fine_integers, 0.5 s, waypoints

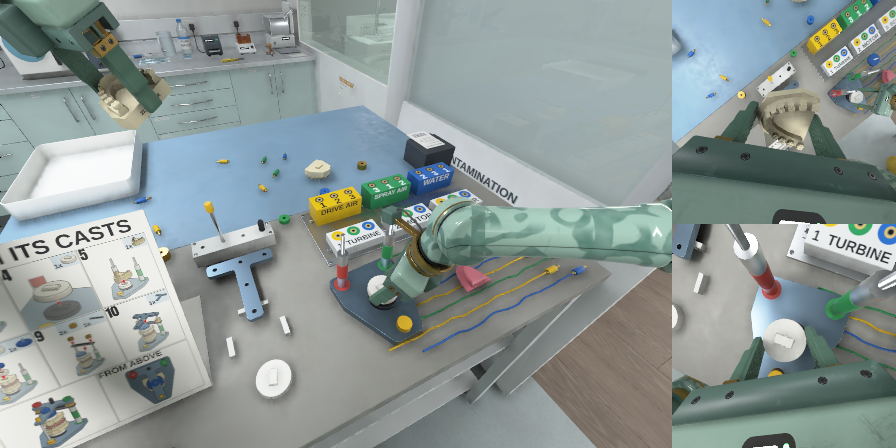R 464 -92 65, 22 38 -90, 85 -52 -1, 57. L 513 262 396, 34 -16 -93, -43 -90 -1, 70. Base. Head 0 42. Camera 138 0 516, 74 0 -67, 0 -100 0
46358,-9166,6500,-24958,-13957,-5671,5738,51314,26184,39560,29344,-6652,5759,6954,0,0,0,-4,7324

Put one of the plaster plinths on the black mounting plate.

46839,-9523,5006,-24664,-14361,-5597,4785,51299,26176,39599,29342,-6652,5767,5965,-2,2,0,16,7341
